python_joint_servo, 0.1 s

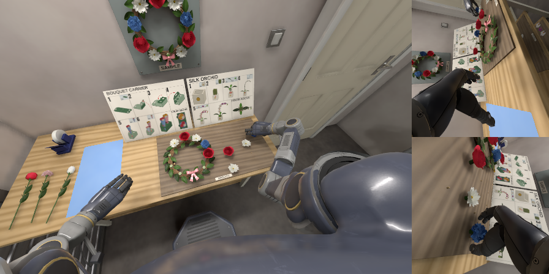R joints 44 27 2 64 46 -84 -130, 504 -433 41, 50 -18 -85, 34 94 0, 65, tips 15 9 125, 23 89 126, 6 88 126, -10 40 66, -21 39 59. L joints 13 -31 33 124 70 -72 -123, 324 290 135, 64 24 -73, -44 89 -9, 96, tips 15 12 123, 21 -106 124, 4 -106 125, -13 -107 122, -28 -104 102. Torso joints 708. Base. Head -15 55. Camera 101 -19 709, 55 -15 -82, -26 -97 0
right.servo_j([0.768, 0.471, 0.035, 1.110, 0.803, -1.464, -2.261])
right.gripper.move(0.065)
right.move_thumb(0.015, 0.009, 0.125)
right.move_index(0.023, 0.089, 0.126)
right.move_middle(0.006, 0.088, 0.126)
right.move_ring(-0.010, 0.040, 0.066)
right.move_little(-0.021, 0.039, 0.059)
left.servo_j([0.230, -0.533, 0.573, 2.160, 1.217, -1.261, -2.140])
left.gripper.move(0.096)
left.move_thumb(0.015, 0.012, 0.123)
left.move_index(0.021, -0.106, 0.124)
left.move_middle(0.004, -0.106, 0.125)
left.move_ring(-0.013, -0.107, 0.122)
left.move_little(-0.028, -0.104, 0.102)
torso.move(0.708)
base.move(0.000, 0.000, 0.000)
head.move(-0.263, 0.960)

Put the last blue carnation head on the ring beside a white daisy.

right.servo_j([0.768, 0.470, 0.035, 1.111, 0.803, -1.464, -2.261])
right.gripper.move(0.060)
right.move_thumb(0.015, 0.012, 0.125)
right.move_index(0.023, 0.088, 0.126)
right.move_middle(0.006, 0.084, 0.125)
right.move_ring(-0.010, 0.041, 0.065)
